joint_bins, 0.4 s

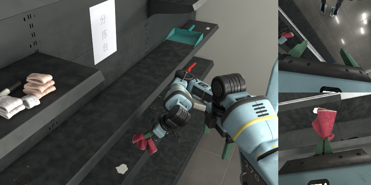R joints 122 65 -94 134 -119 104 -78, 445 -354 1112, 50 -42 -75, 64 77 0, 4. L joints 149 6 -77 81 -50 110 -93, 326 -21 1346, 0 0 -100, 0 100 0, 110. Torso joints 470. Camera 735 515 1949, -23 -80 -55, -96 27 1

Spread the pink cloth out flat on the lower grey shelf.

92 128 100 127 82 101 151 6 127 128 128 128 128 128 128 255 128
